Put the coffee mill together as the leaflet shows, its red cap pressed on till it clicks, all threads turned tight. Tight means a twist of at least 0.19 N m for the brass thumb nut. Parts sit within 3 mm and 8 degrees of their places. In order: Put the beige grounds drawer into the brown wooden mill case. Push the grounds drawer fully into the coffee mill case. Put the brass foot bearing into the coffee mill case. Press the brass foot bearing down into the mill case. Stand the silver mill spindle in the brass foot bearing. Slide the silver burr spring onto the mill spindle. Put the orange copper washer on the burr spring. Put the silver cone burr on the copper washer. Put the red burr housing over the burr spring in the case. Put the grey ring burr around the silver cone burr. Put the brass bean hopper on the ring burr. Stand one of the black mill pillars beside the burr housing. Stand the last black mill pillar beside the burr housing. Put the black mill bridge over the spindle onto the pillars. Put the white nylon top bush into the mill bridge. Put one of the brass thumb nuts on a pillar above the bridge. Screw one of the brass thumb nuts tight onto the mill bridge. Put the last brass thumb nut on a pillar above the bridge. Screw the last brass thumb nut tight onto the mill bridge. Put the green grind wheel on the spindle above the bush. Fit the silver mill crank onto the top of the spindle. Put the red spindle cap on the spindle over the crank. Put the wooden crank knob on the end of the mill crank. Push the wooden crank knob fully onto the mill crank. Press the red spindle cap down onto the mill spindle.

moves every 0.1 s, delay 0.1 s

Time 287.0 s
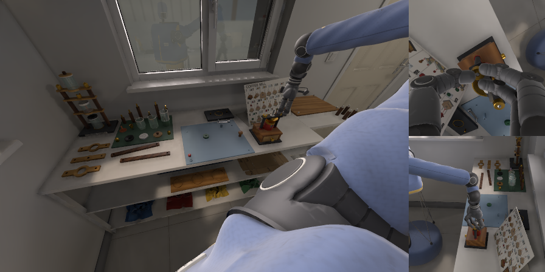C542 R622611430499600501456500410004t500486658i515513660m485513660e651486330

R498494500500458499500t500498502
R498495499500451499500t500499501
R499497498500450500500t500500499i500499499m500500499
R500499498500450501500
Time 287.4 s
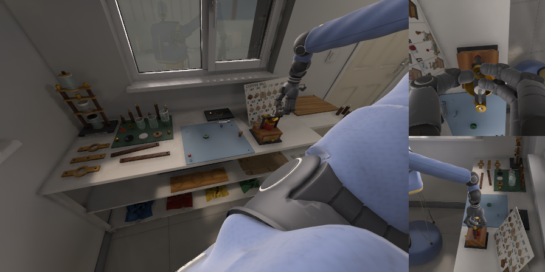C542 R621610430500600500522500403006t500485660i515514661m485513661e645478331

R500498498501449501500
R499498498501448500500
R499498498501449500500
R500500498500457500500
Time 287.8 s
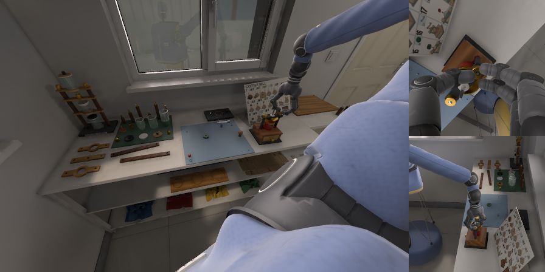C542 R621610430500600500584500446006t500485659i515513660m485513660e637470332

R500504498500476500500
R500506498501500501500
R500504498501528501500
R501504499500546500500
